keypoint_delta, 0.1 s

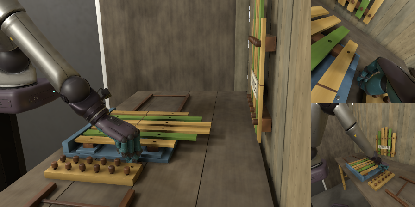R -86 344 713, 11 99 1, 94 -9 -34, 0, tips 15 42 124, 24 51 126, 6 50 125, -10 41 61, -21 40 55. Base. Camera 362, -1 26 97, 100 5 0

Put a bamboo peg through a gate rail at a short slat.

R515500496500501500500501500t500504499i500498499m500498499r500500500l500500500 B500500500
